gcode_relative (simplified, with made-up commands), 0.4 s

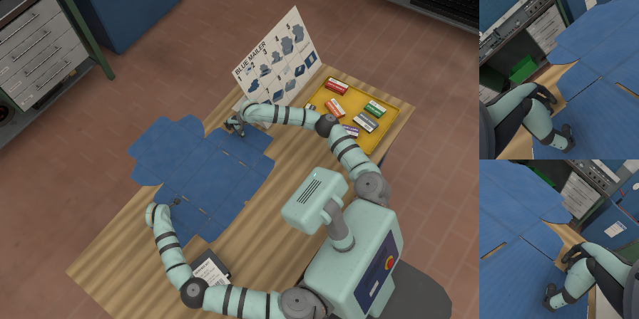R 750 -233 0, -10 17 -98, 99 -8 -11, 29, tips 13 11 91, 13 68 91, 6 36 62. L 766 210 0, -10 -16 -98, -99 -2 11, 29, tips 13 -11 90, 13 -67 91, 5 -37 63. Base. Camera 76 407 1423, 36 -34 -87, -80 -59 -10

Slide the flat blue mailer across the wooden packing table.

T1 G91 G1 X0.5 Y13.0 Z1.6 A0.0 B0.0 C0.0 S28.9
T1 M100 (index) -1.3 0.2 0.7
T2 G91 G1 X-0.9 Y-12.8 Z1.0 A0.0 B0.0 C0.0 S29.3
